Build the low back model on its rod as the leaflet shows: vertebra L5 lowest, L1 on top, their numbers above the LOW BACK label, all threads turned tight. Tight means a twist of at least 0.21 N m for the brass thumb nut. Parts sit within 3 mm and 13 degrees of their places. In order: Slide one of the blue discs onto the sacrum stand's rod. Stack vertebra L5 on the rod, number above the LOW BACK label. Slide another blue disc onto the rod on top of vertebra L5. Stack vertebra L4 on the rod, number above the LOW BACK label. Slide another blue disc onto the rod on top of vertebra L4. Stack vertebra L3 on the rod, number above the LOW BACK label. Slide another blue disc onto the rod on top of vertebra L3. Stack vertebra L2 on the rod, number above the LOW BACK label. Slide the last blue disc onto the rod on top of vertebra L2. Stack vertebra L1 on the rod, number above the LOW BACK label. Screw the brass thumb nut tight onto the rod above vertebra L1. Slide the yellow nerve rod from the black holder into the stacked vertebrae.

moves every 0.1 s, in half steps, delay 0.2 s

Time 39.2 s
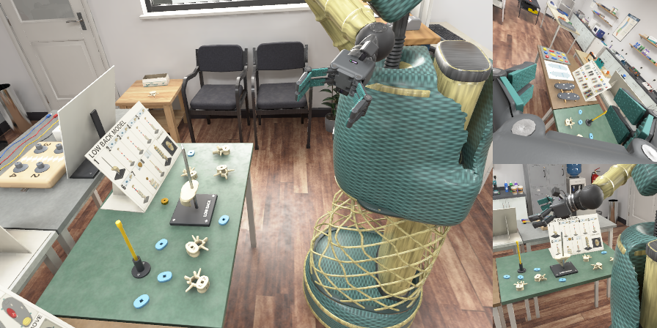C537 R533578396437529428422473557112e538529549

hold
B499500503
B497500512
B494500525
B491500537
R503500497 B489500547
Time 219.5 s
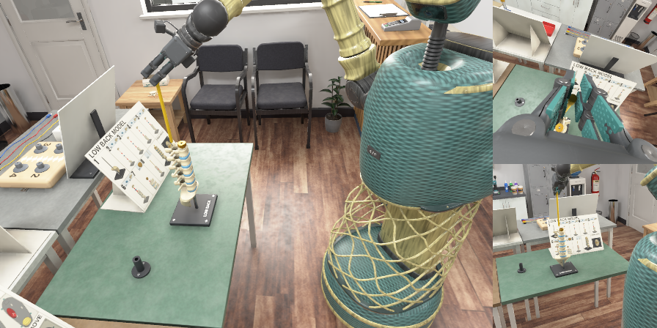C537 R428579463420559509512500599012e550515545

R500554496
R500564496503502499500
R501572498
R501578496
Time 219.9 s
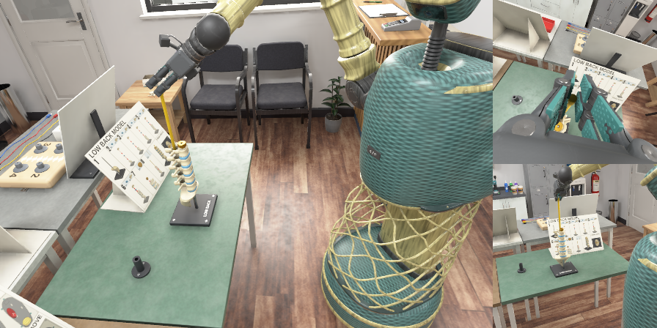C537 R428590463420560509512500599012e549515545

R500582496503500499500
R500582496
R501582496
R501580496e475512465
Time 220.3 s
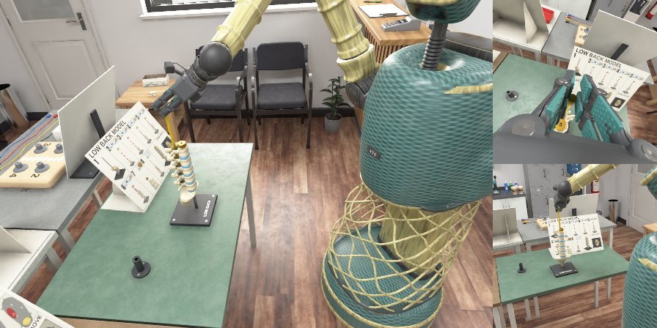C537 R428607463421560511512498599012e544517539

R501572496503498499500
R500562496
R501544498
R502524501
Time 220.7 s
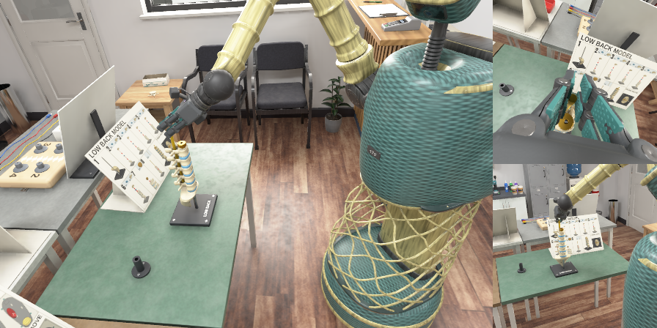C537 R428624462421560511511497599012e538520531

R502508501
hold
hold
R501500498500500500522
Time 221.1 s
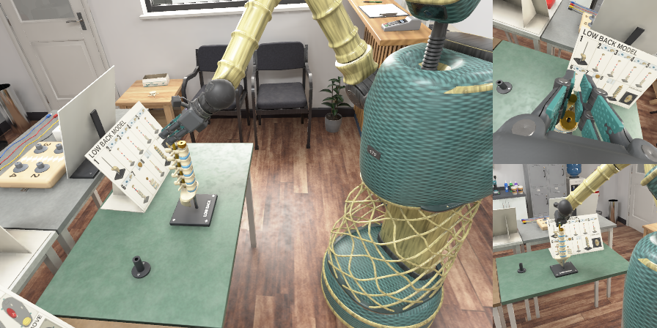C537 R428629462421560511511497599012e535522529

hold
hold
hold
R503496499
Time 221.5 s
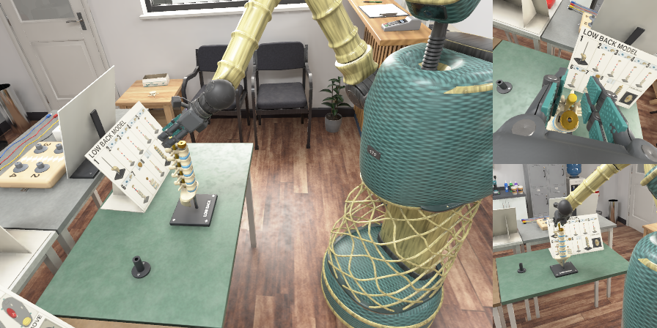C537 R428629462421560511511497599033e535522529

R518484498
R536470495
R554460493
R566458491500502500536
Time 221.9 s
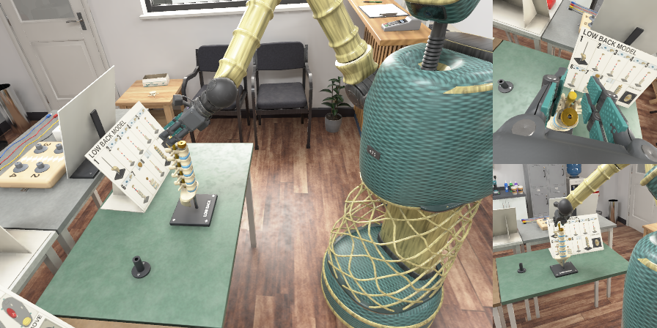C537 R431627461421560511511497599034e537521529

R577462489
R584466487
R582470489
R568476490e538486519
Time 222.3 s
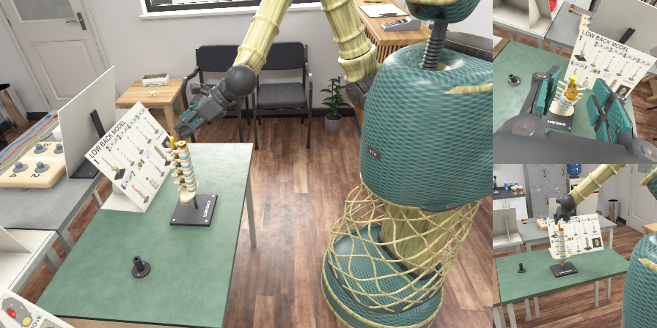C537 R446618459421560511512497599065e548515532

R539486494501500498500e512496520
hold
hold
hold
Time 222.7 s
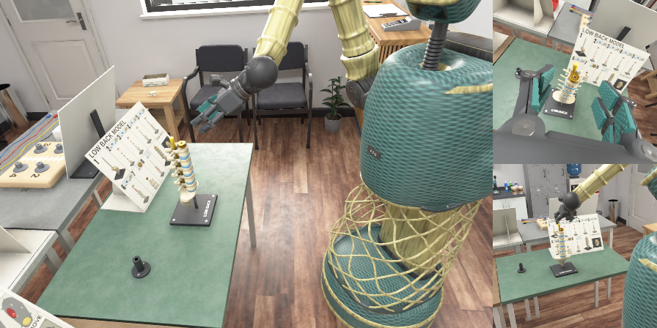C537 R458614458421560511512497599070e556512535

hold
hold
hold
hold
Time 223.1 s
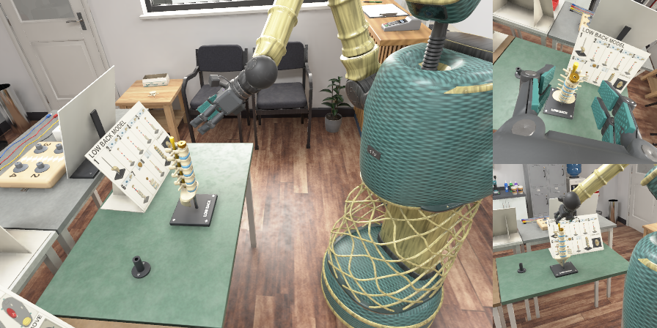C537 R458614458421560511512497599070e556512535

hold
hold
hold
hold
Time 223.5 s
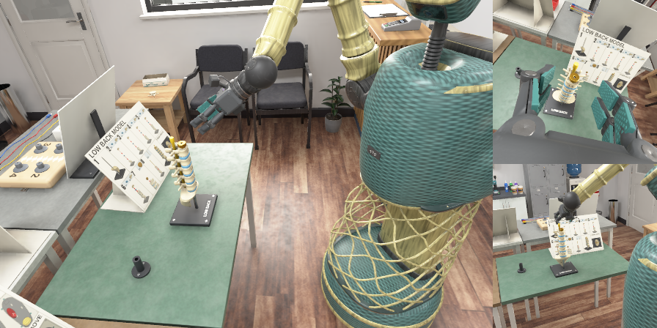C537 R458614458421560511512497599070e556512535

hold
hold
hold
hold
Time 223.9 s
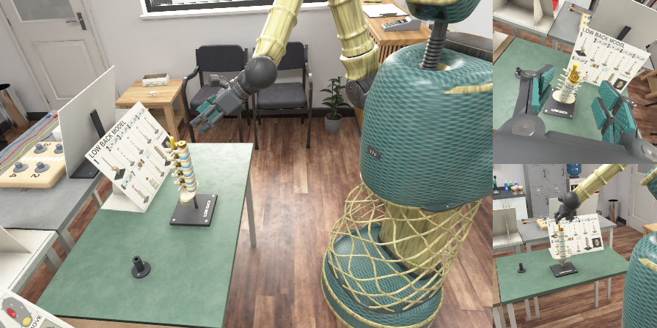C537 R458614458421560511512497599070e556512535

done
